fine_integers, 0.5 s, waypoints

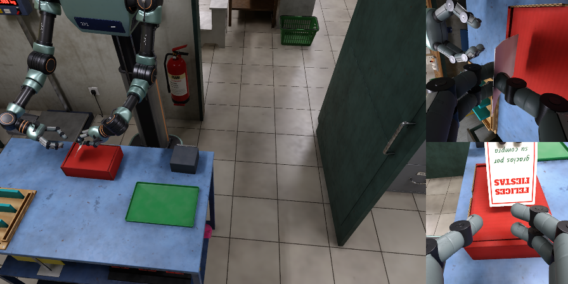R 530 -122 149, -8 88 -47, 100 9 0, 29, tips 0 -24 145, 12 23 147, -12 22 146. L 543 9 184, 7 -81 -58, -5 57 -82, 0, tips 0 5 143, 12 -6 146, -12 -6 146. Base. Camera 1300 788 1248, -63 -15 -77, -21 98 -2
53044,-12187,14919,-14829,-16106,-8849,2926,0,-2387,14536,1152,2253,14670,-1151,2245,14649,54267,864,18359,-1219,27494,-14281,0,0,496,14333,1152,-595,14621,-1151,-609,14586,0,0,0

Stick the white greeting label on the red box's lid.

52524,-6278,13285,-15630,-15561,-9366,2972,0,-2414,14543,1151,2287,14679,-1151,2278,14658,54071,2782,14142,-1233,27508,-14278,0,0,-1329,13312,1151,1618,13344,-1151,1570,13302,11,0,-1
